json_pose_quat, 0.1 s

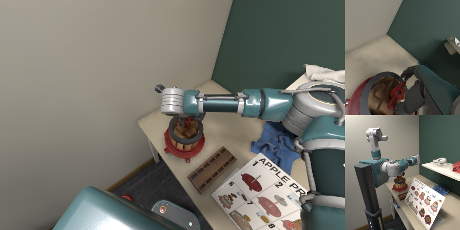R 464 89 206, 0 0 -100, 88 -48 0, 70, tips 12 4 125, 24 90 125, 6 90 125, -10 40 66, -21 39 60. Base. Camera 122 27 689, 55 23 -80, 39 -92 0
{"arm": {"position": [0.464, 0.089, 0.206], "rotation": [0.002, 0.861, 0.509, 0.000], "gripper": 0.070, "thumb": [0.012, 0.004, 0.125], "index": [0.024, 0.090, 0.125], "middle": [0.006, 0.090, 0.125], "ring": [-0.010, 0.040, 0.066], "little": [-0.021, 0.039, 0.060]}, "base": [0.000, 0.000, 0.000]}

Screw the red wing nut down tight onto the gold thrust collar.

{"arm": {"position": [0.475, 0.101, 0.206], "rotation": [0.001, 0.861, 0.509, 0.000], "gripper": 0.073, "thumb": [0.014, 0.001, 0.124], "index": [0.024, 0.090, 0.126]}}
